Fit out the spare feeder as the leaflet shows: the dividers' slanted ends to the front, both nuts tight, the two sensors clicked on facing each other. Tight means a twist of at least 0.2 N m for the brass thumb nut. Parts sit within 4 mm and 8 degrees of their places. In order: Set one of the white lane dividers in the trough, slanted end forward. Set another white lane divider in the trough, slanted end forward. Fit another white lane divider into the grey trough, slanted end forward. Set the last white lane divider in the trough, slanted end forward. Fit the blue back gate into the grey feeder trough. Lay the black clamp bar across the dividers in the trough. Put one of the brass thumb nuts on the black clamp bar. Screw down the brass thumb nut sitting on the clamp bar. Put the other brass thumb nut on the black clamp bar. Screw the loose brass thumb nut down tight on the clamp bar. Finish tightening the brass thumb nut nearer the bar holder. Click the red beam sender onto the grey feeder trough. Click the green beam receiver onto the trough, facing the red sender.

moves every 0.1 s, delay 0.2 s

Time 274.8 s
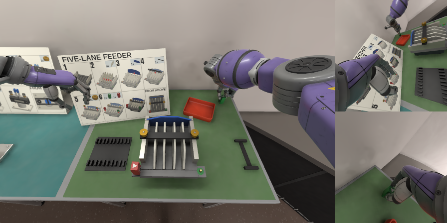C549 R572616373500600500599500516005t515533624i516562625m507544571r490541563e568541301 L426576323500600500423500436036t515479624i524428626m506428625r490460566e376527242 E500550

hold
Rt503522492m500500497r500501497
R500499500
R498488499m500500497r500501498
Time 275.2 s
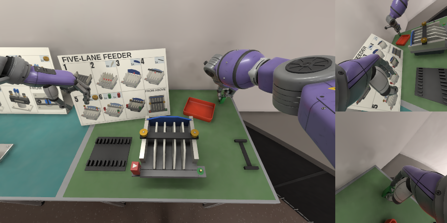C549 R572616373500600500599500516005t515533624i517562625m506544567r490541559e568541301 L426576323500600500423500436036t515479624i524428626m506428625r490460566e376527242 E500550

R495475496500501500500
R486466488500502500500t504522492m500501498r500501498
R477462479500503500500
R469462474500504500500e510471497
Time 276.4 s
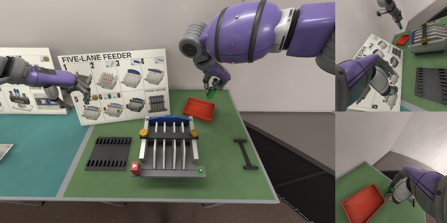C549 R544584349500600502600500505005t516533624i517562625m507545563r490543555e572514300 L426577323500600500423500436036t515479624i524428626m506428625r490460566e376527242 E500550

R474485477499503500500e479476496
R485492487e486487498
hold
hold
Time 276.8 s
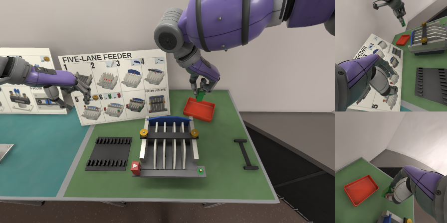C549 R528574335500600501600500500005t516533624i517562625m507545563r490543555e562502298 L426577323500600500423500436036t515479624i524428626m506428625r490460566e376527243 E500550

R500500500
hold
hold
B497500500
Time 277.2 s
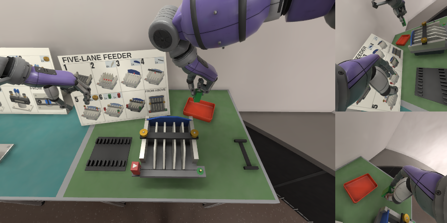C549 R526573334500600500600500500005t516533624i517562625m507545563r490543555e560501298 L426577323500600500423500436036t515479624i524428626m506428625r490460566e376527242 E500550

B488500500
B475500500
Rt504522492 B462501500
B452501500
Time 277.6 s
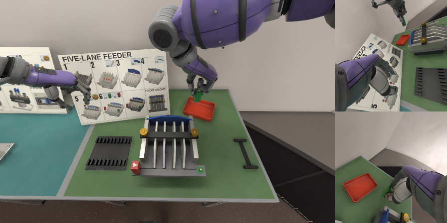C549 R526573334500600500600500500005t516533624i517562625m507545563r490543555e561501296 L426577323500600500423500436036t515479624i524428626m506428625r490460566e376527241 E500550

B444501500
B441500500
B439500500
B442501501
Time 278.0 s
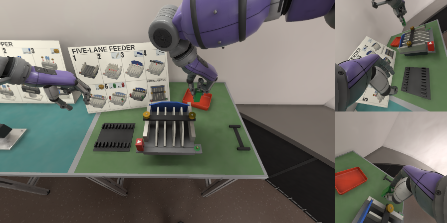C549 R526573334500600500600500500005t516533624i517562625m507545563r490543555e561501298 L426577323500600500423500436036t515479624i524428626m506428625r490460566e376527243 E500550

B449501501
B458501500
B470500500
B483500500
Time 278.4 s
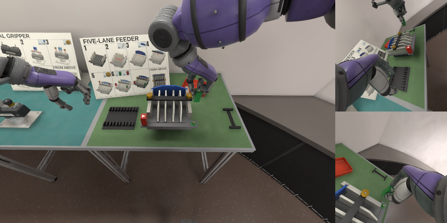C549 R526573334500600500600500500005t517533624i517562625m507545563r490543555e561501299 L426577324500600501423500436036t515479624i524428626m506428625r490460566e376527243 E500550

hold
hold
hold
hold
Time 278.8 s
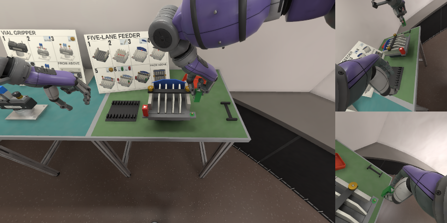C549 R526573334500600501600500500005t517533624i517562625m507545563r490543555e560501299 L426577324500600501423500436036t515479624i524428626m506428625r490460566e376527243 E500550

hold
R500500499
hold
hold
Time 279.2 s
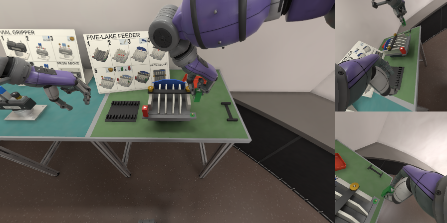C549 R526573334500600500600500500005t517533624i517562625m507545563r490543555e561501298 L426577323500600500423500436036t515479624i524428626m506428625r490460566e376527243 E500550

hold
R500509500
R500519501
R500528501
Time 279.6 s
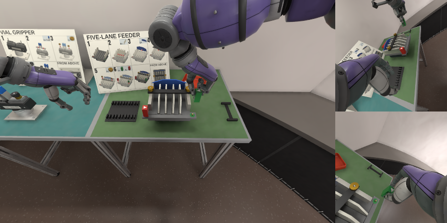C549 R526573334500600500600500500005t517533624i517562625m507545563r490543555e561501298 L426577323500600500423500436036t515479624i524428626m506428625r490460566e376527243 E500550

R500533501
R500530501
R501522501
R500513501
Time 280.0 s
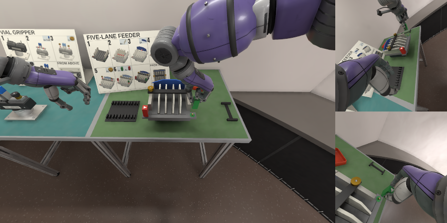C549 R526585334500600500600500500005t517533624i517562625m507545563r490543555e560507301 L426577323500600500423500436036t515479624i524428626m506428625r490460566e376527242 E500550

hold
R500500500
hold
R500500500
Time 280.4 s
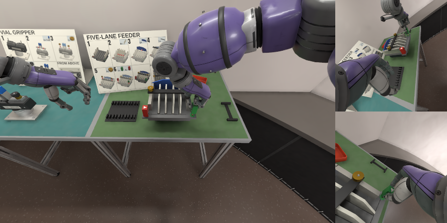C549 R526591334500600500600500500005t517533624i517562625m507545563r490543555e559511302 L426577323500600500423500436036t515479624i524428626m506428625r490460566e376527242 E500550

R499503500498501499500
R498506500497502497500
R499507500498502497500
R500507500e493501501
R500507500e497500500
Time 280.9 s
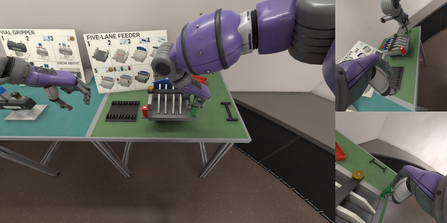C549 R526592334502600498600498498005t517533624i517562625m507545563r490543555e557513302 L426577323500600500423500436036t515479624i524428626m506428625r490460566e376527243 E500550

R500506500
R500506500
R500505500
R500505500
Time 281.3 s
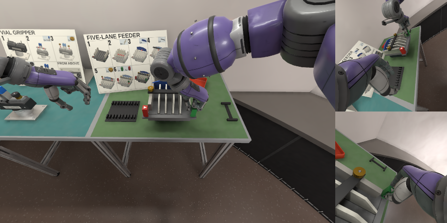C549 R526596334503600497600497498005t517533624i517562625m507545563r490543555e555514303 L426577323500600500423500436036t515479624i524428626m506428625r490460566e376527243 E500550

R500507500
R501509500
R501510500
R501510499
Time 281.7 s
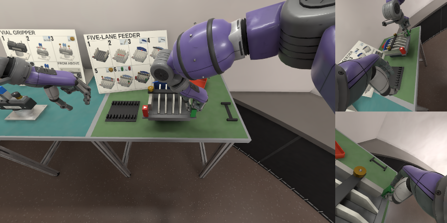C549 R526596335503600498600497497005t517533624i517562625m507545563r490543555e555515303 L426577324500600500423500436036t515479624i524428626m506428625r490460566e376527243 E500550

Rt501522492
R501509500
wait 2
R501506500
R501502500
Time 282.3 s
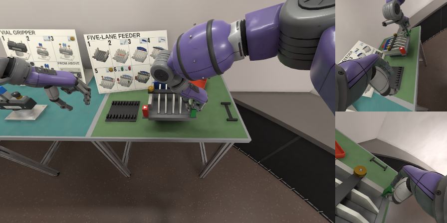C549 R526597335503600498600497497005t516534624i517562625m507545563r490543555e555515303 L426577324500600500423500436036t515479624i524428626m506428625r490460566e376527243 E500550

R501499499
R501497499
R501497500
hold
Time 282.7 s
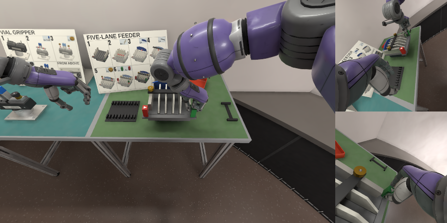C549 R526596334503600498600497497005t516533624i517562625m507545563r490543555e555515303 L426577323500600500423500436036t515479624i524428626m506428625r490460566e376527243 E500550

hold
Rt501512497i501489497
R500497500t500501500i500500501
Rt500499500i500501500
Rt500499499i500502499
Rt500499499i500502499
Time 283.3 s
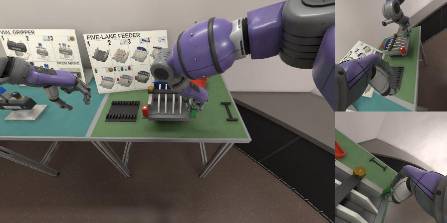C549 R526596334503600497600497498007t516532625i517563626m507545563r490543555e555515303 L426577323500600500423500436036t515479624i524428626m506428625r490460566e376527242 E500550

Rt500498500i500503500
Rt500491500i500507500m500499504r500499504
Rt500492500i499505500m500498507r500497506
Rt499495500m500498508r500497507
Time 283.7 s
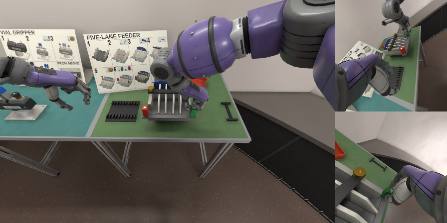C549 R526595334503600497600497498011t516529624i517566625m507545563r490543555e555514303 L426577323500600500423500436036t515479624i524428626m506428625r490460566e376527243 E500550

Rm500500506r500499506
Ri499501500m500501504r500500505
Rm500501503
R500494500
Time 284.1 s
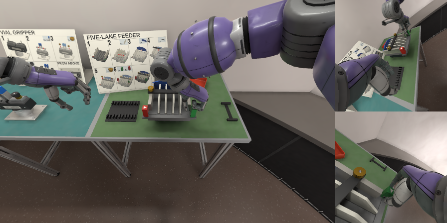C549 R526595334503600497600497498019t515523624i516570625m507543571r490540563e555514303 L426577323500600500423500436036t515479624i524428626m506428625r490460566e376527243 E500550

R500483500
R505476498500491500500
R513477496500477500500
R522481495500466501500e536473485
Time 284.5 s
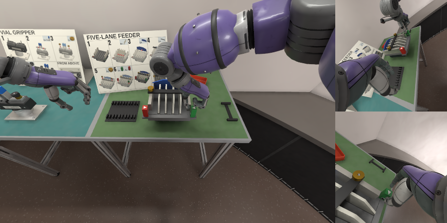C549 R526592334503600498600497498020t515523624i515571625m507544574r490540566e556512302 L426577323500600500423500436036t515479624i524428626m506428625r490460566e376527243 E500550

R528487493500461501500e545476480
R531491492500459501500e556486475
R532492492500458501500e565499469
R531494492500458501500e570512462
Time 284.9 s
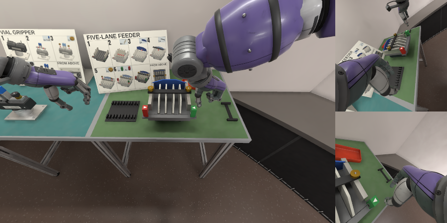C549 R535584332503600499591497542020t515523624i515571625m507544574r490540566e571502296 L426577323500600500423500436036t515479624i524428626m506428625r490460566e376527243 E500550

R531495491500458501500e571524453
R532495492500458501500e569530442
R532496492499459501500e559536436
R532496492499459500500e547534434
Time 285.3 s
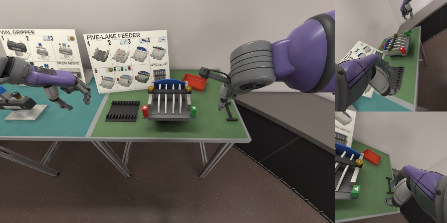C549 R550580328502600501540499592020t515523624i515571625m507544574r490540566e601506279 L426577323500600500423500436036t515479624i524428626m506428625r490460566e376527243 E500550

R531497493499461500500
R529498493499463501500
R527497494500464501500
R526498495500466501500
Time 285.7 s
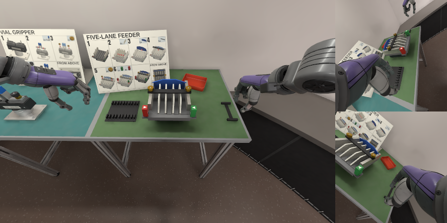C549 R563578325501600500481500598020t515523624i515571625m507544574r490540566e622519253 L426577323500600500423500436036t515479624i524428626m506428625r490460566e376527242 E500550

R526498495499467500500
R527498494499466500500
R518498496500476500500
R507499498500489500500
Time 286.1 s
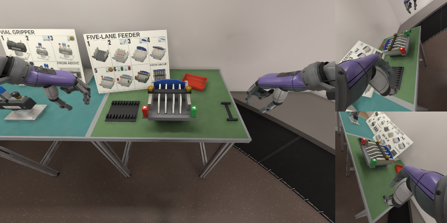C549 R575577322500600500435500576020t515523624i515571625m507544574r490540566e626526240 L426577323500600500423500436036t515479624i524428626m506428625r490460566e376527242 E500550

hold
hold
hold
hold
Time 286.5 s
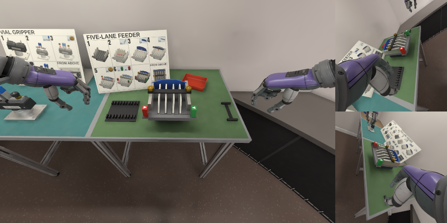C549 R578577321500600500424500565020t515523624i515571625m507544574r490540566e626526240 L426577323500600500423500436036t515479624i524428626m506428625r490460566e376527242 E500550

hold
hold
hold
hold
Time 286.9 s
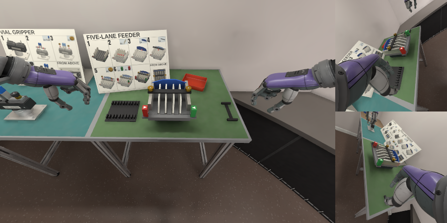C549 R578577321500600500424500565020t515523624i515571625m507544574r490540566e626526240 L426577323500600500423500436036t515479624i524428626m506428625r490460566e376527242 E500550

hold
hold
hold
hold
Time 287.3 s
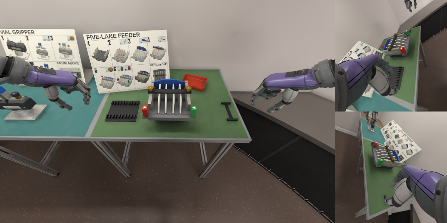C549 R578577321500600500424500565020t515523624i515571625m507544574r490540566e626526240 L426577323500600500423500436036t515479624i524428626m506428625r490460566e376527242 E500550

done
